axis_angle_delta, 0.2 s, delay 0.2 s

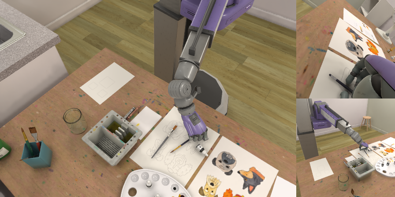R 368 -520 -3, 2 0 -100, 99 -16 2, 4, tips 17 32 104, 18 64 105, 6 36 86, -8 31 78, -18 32 70. Camera 537 -928 828, -43 39 -81, 69 72 -3

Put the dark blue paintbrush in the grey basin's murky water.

position: 0.0 0.0 -0.4; gripper: 0.4; thumb: 0.0 0.0 0.0; index: 0.0 -0.1 0.0; middle: 0.0 0.0 0.0; ring: -0.1 0.0 0.0; little: 0.0 0.0 0.0
